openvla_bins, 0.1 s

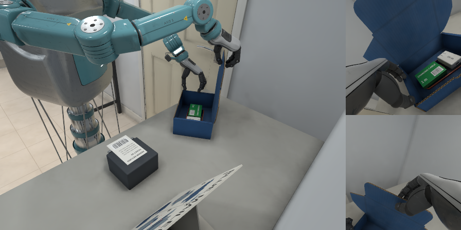R 183 -190 746, 5 50 86, 98 15 -14, 10, tips 15 34 124, 21 59 125, 4 59 126. L 89 -123 972, -5 89 46, -98 -13 15, 50, tips 13 -14 124, 21 -79 126, 4 -80 125. Base. Camera 555, 3 -82 -58

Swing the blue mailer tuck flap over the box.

128 128 128 128 128 128 4 128 129 128 128 127 128 128 127 128 128 128 128 128 128 128 133 129 128 128 128 128 128 128 128 128 128 128 128
